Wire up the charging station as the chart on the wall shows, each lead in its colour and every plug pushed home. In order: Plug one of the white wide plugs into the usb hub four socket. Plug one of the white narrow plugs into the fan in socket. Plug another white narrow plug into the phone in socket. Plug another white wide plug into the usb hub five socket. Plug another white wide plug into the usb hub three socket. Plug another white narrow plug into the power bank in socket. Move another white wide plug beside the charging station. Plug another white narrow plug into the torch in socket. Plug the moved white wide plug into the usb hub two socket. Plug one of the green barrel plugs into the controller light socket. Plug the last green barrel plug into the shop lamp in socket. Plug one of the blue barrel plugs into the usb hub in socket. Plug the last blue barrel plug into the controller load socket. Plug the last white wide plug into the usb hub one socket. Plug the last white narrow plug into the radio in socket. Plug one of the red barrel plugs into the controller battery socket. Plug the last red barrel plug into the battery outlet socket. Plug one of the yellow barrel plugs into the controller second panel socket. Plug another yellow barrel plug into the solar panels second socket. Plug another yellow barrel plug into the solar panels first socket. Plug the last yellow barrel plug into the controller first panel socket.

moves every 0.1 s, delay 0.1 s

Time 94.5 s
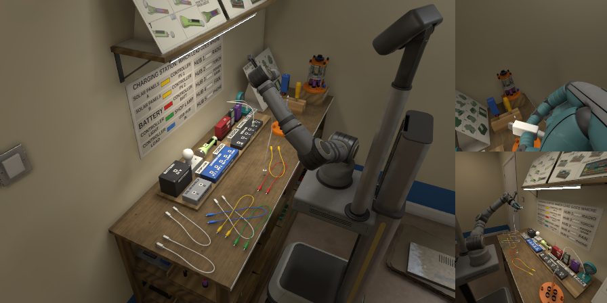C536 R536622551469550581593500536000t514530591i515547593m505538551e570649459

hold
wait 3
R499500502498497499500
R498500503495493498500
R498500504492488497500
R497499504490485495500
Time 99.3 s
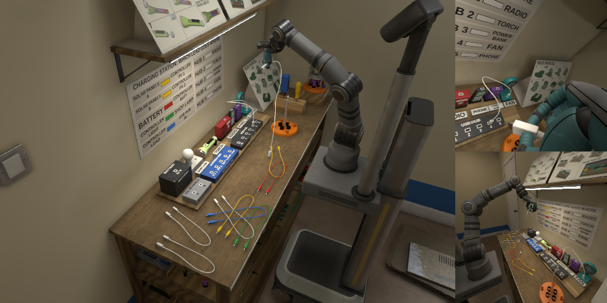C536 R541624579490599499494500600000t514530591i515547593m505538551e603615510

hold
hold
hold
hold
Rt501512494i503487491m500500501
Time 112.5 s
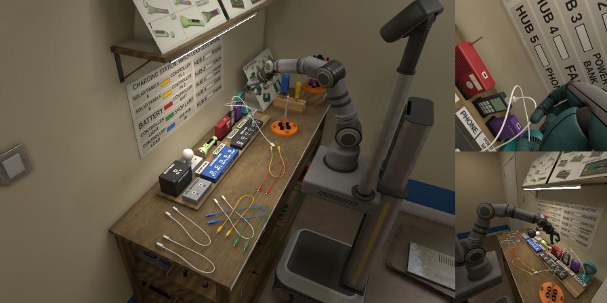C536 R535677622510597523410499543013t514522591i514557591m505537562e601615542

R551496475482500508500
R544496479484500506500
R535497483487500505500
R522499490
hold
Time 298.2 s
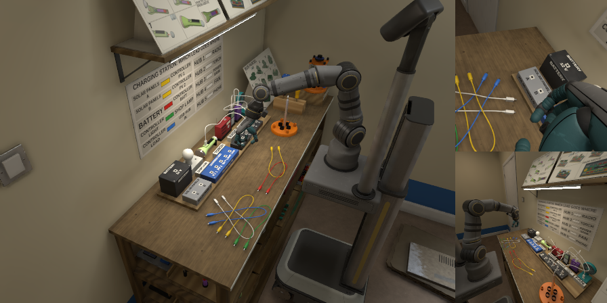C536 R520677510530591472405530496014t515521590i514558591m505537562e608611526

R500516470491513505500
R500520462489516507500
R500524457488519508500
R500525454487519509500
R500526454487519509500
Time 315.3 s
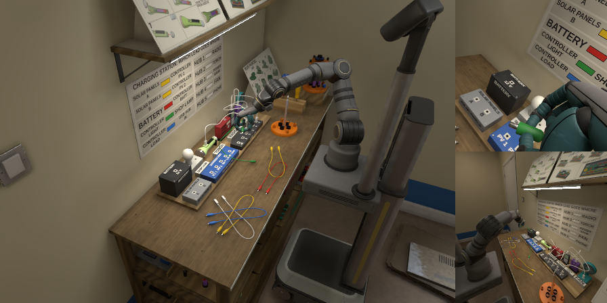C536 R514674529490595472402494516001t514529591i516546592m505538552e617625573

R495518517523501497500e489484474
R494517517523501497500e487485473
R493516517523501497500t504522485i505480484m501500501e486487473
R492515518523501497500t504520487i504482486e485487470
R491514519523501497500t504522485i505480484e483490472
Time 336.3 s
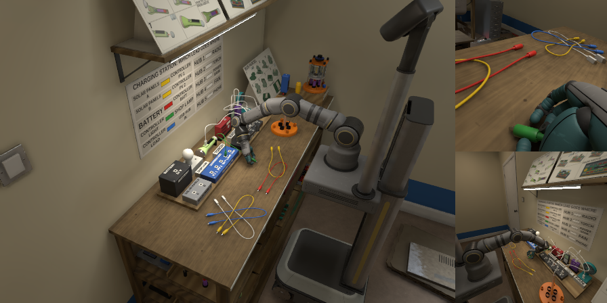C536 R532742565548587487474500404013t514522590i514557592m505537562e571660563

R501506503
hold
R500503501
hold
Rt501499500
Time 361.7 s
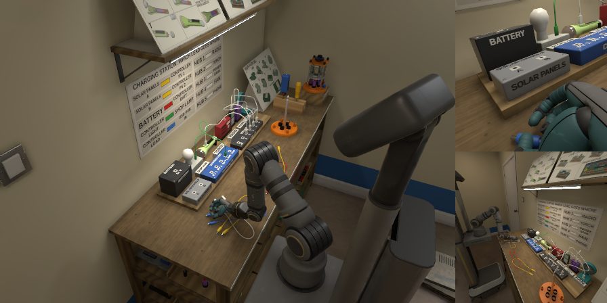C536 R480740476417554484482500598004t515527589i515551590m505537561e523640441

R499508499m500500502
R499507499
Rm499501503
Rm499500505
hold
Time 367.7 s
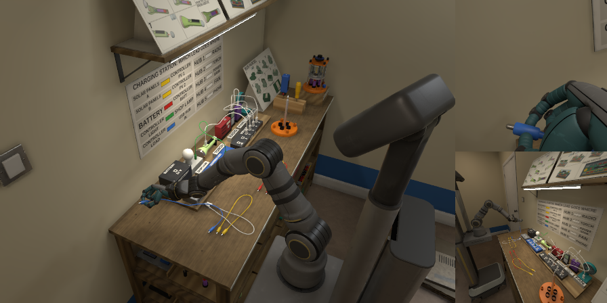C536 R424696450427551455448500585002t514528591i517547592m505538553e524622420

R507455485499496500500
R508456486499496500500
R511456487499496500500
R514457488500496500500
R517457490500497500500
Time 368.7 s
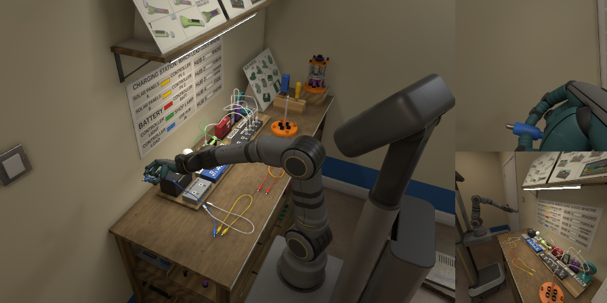C536 R436660440431551449440500580002t515528591i517547592m505538553e545610403

R531464498499497500500t503520489i503482487
R531464498t504522487i505481485
R531464498500497500500t504523485i505479483
R531464498t504524483i505478481
R531464497500497500500i506478481
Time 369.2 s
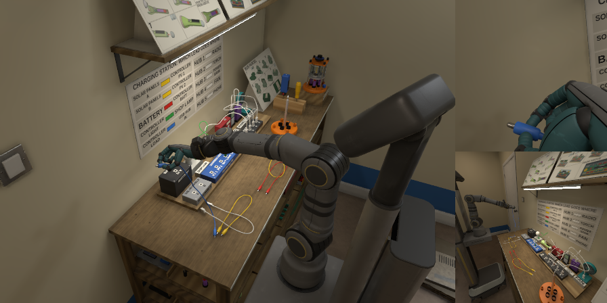C536 R449645438432550446438500578002t515529591i515547592m505538553e556609393

R531464498
R531464498500497500500
R531464498
R530464498500497500500
R530464497
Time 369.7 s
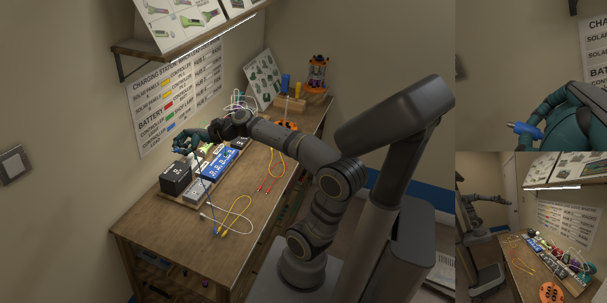C536 R463629437434550444435500576001t515529591i515547592m505538553e562610385

R529465498499497500500
R526470498
R520477499t504522485i506479483
R512486500500499500500t503518488i504482486m500500499
Rt502514492i503486490m500500498
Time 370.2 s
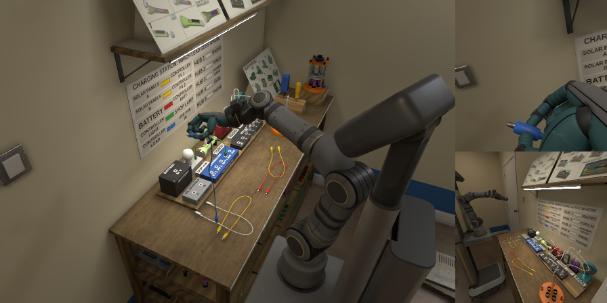C536 R475616435435549442433500574001t515529591i515547592m505538553e566611380

Rt502511494i503488492m500500499
hold
hold
hold
hold
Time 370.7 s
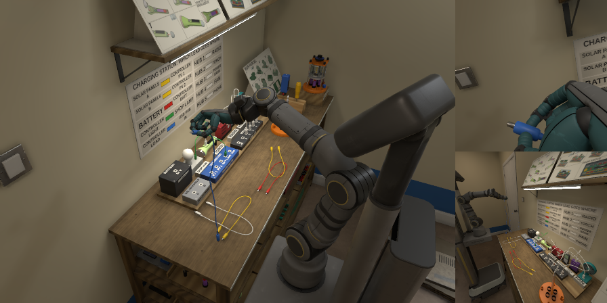C536 R476614435436550442433500574002t515528591i515547592m505538552e566611380

hold
R499500502
hold
hold
hold
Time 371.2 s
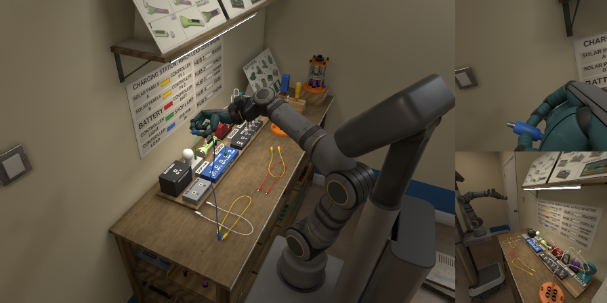C536 R476614435436550442433500574002t515528591i515547592m505538552e566611380

hold
hold
hold
hold
hold
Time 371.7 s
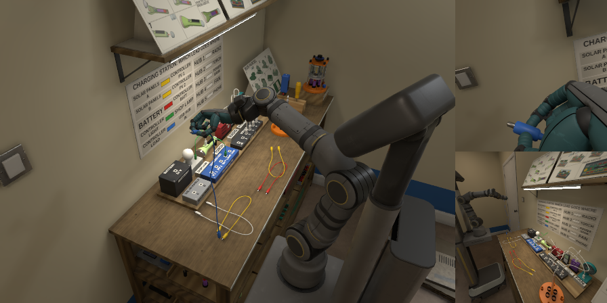C536 R476614436436550442433500574002t515528591i515547592m505538552e566611380

hold
hold
hold
hold
hold
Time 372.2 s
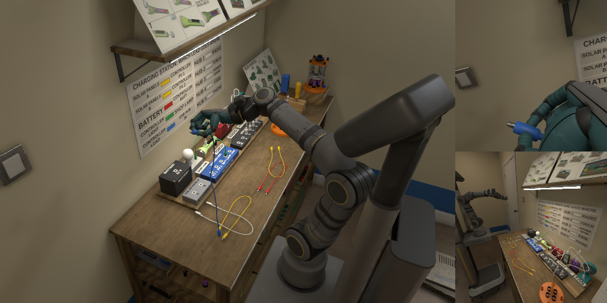C536 R476614436436550442433500574002t515528591i515547592m505538552e566611380

hold
hold
hold
hold
Rt501512494m500500501
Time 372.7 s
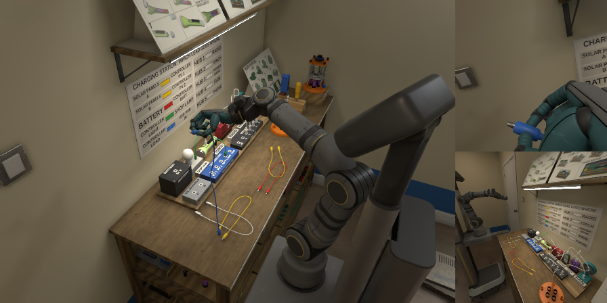C536 R476614436436550442433500574002t515528591i515547592m505538552e566611380

hold
hold
hold
hold
hold
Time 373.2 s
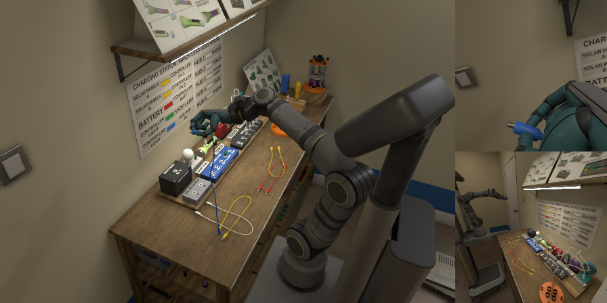C536 R476614436436550442433500574002t515528591i515547592m505538552e566611380

hold
hold
hold
hold
hold
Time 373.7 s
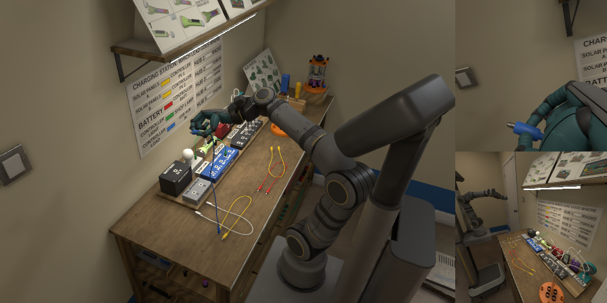C536 R476614436436550442433500574002t515528591i515547592m505538552e566611380

hold
hold
hold
hold
hold
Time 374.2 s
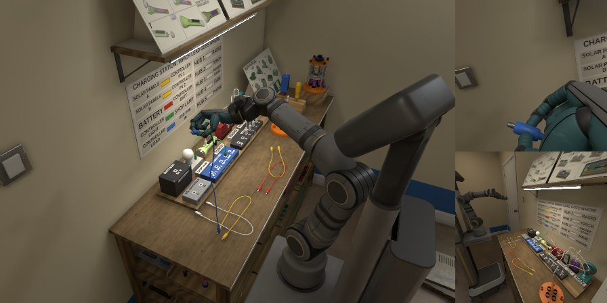C536 R476614436436550442433500574002t515528591i515547592m505538552e566611380

hold
hold
hold
hold
hold
B500499500
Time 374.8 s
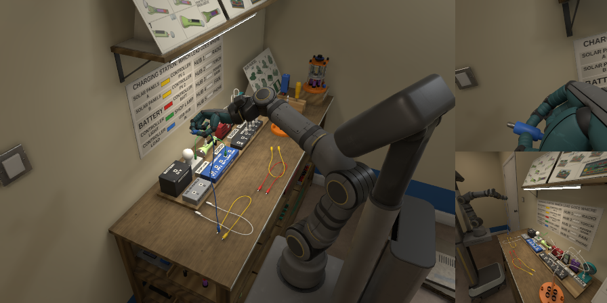C536 R476614436436550442433500574002t515528591i515547592m505538552e566611380

B500493500
B500482500
B500470500
B500459500
Rt500512494 B500449500
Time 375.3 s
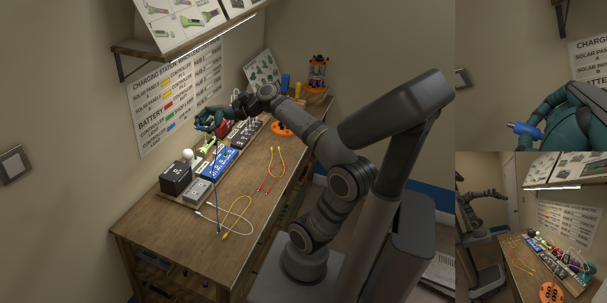C536 R480614443436550442433500574002t515528591i515547592m505538552e569611386

B500441500
B500436500
B501432500
B501430501
B500430501
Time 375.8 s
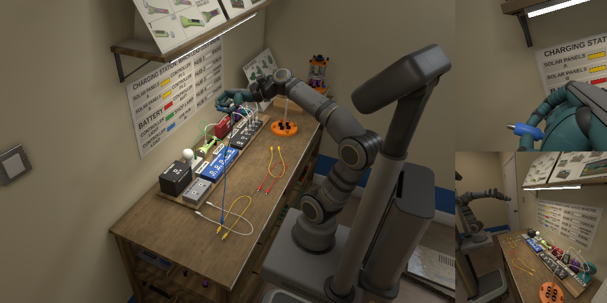C536 R494614471436550442433500574002t513528591i515547592m505538552e582611413

B500433500
B500437500
B500444500
B500452500
B501462500
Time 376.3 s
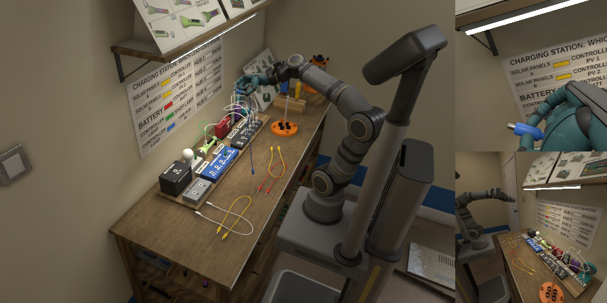C536 R509614500436549442433500574002t513528591i515546592m505538552e598611442

B500473500
B500486500
hold
hold
hold
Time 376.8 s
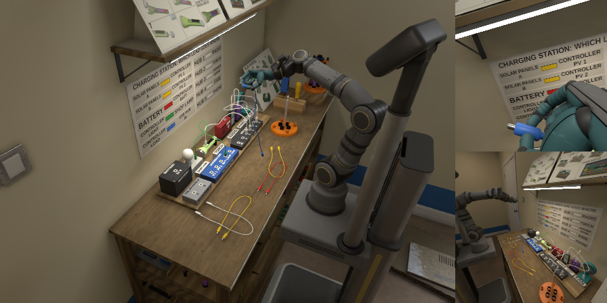C536 R513614508436550442433500574002t513528591i515546592m505538552e603611453

hold
hold
hold
hold
hold
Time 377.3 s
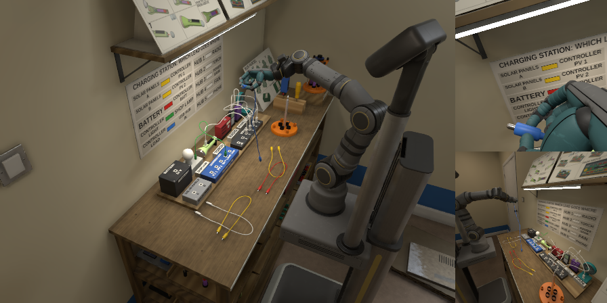C536 R513614508436550442433500574002t513528591i515546592m505538552e603611453

hold
R506505509500497500500
R514512519500495500500
R522522532500491500500
R526531539500490500500
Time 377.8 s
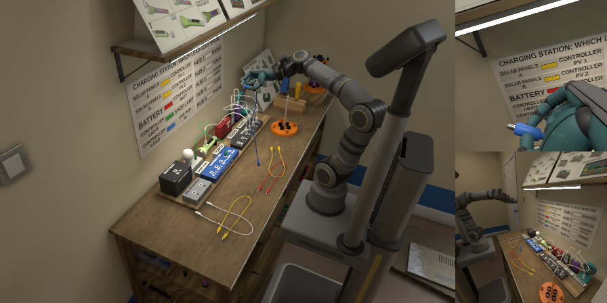C536 R516616511438550439430500572002t513528591i515546592m505538552e602611455

R522542538501489500500t503514492i503486491
R515552532501491500500t504517490i504484489
R507560524501492500500t504519489i504482487
R502563518501494499500t505521487i505481485
R499564517504495497500t505523485i505479483
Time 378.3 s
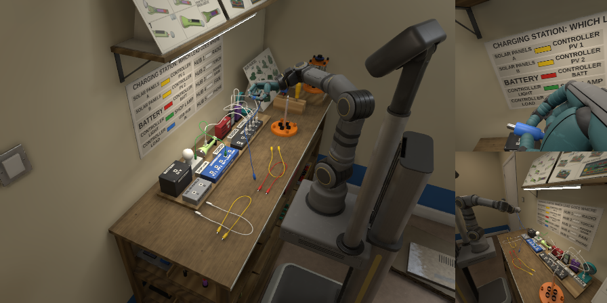C536 R523636524446550432421499561002t513528591i515546592m505538552e596609467

R498561519508496494500t505524483i505478481
R498553522513497491500
R499544523517498488500
R499535524519498487500
R499531523519498487500
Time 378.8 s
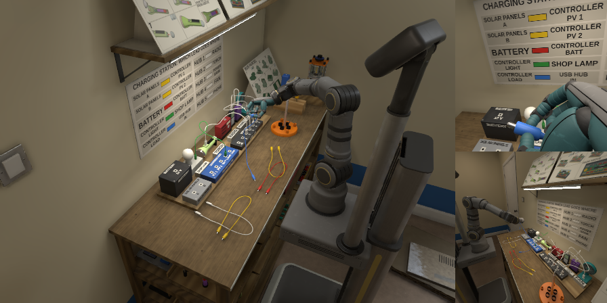C536 R523660533456565438418498557001t513529591i516546592m505538552e589609477

R499528523519498487500
R499527523520499487500
R499526523520499488500
R499527523520499488500
R499527523520499488500
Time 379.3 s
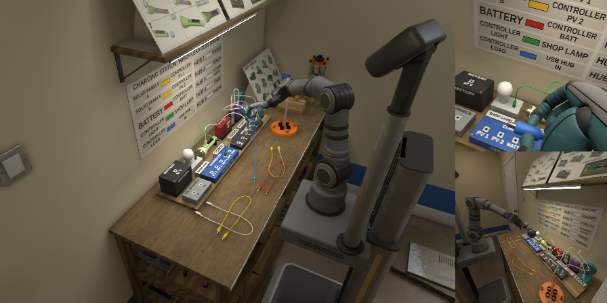C536 R524672543471586458416498554001t513529591i516546592m505538552e586610481

R499527523520499488500
R499527523520499488500
R499527522520499488500
R499526522520499488500
R498524522520499488500
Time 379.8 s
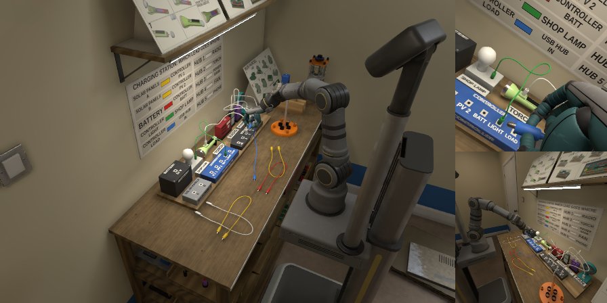C536 R524684554488598484415498552001t513529591i516546592m505538552e583611483

R498522523520499488500
R498521523520499488500
R498520523521499489500
R498519523521499489500i505479483
R498519523521499489500
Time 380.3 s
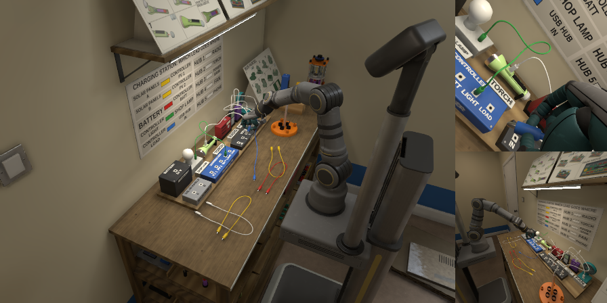C536 R524694564505599513413498550001t513529591i516546592m505538552e579612485

R499519523520499489500
R498519523520499489500
R498519523521499489500
R498518523521500489500
R498518523521500489500
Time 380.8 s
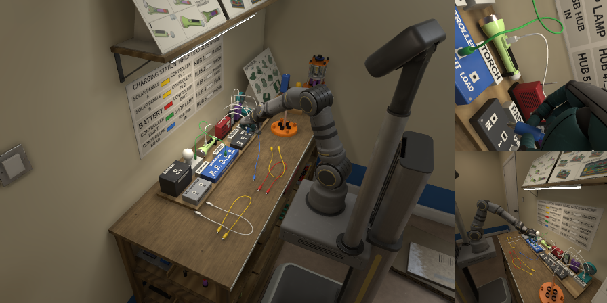C536 R524702575521589541412498548000t513529591i516546592m505538552e572615488

R498518523521499489500
R497519523521499489500
R494522525521499490500
R489525526520499490500
R481526525515499493500
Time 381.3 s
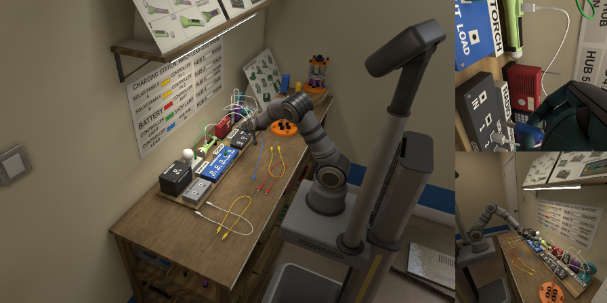C536 R523709586532569565412498547000t513529591i516546592m505538552e558623490

R476525521509500495500
R476520516
R480515511
R487509506
R494504503t505520486i504482487
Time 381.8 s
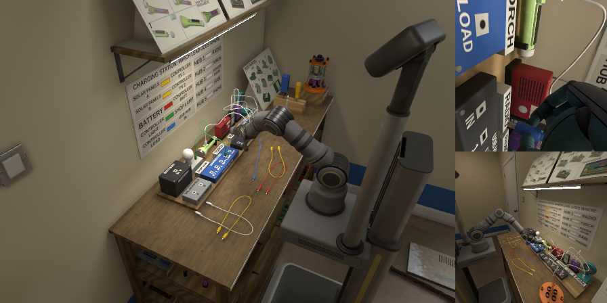C536 R515718594536559572411498546001t513529591i516546592m505538552e544638492

Rt505517489i503485490m500500499
Rt504512493i502489494
hold
hold
hold
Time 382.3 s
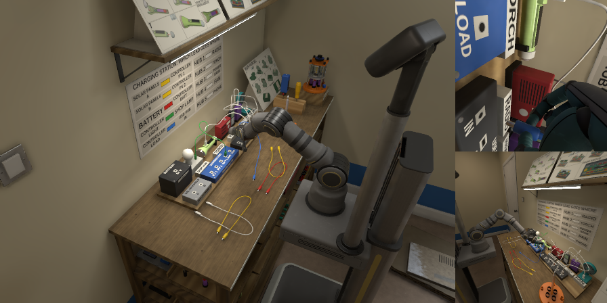C536 R514718594536559572411498546001t515529591i516547592m505538552e543639493

hold
R501499500
hold
hold
R501500500
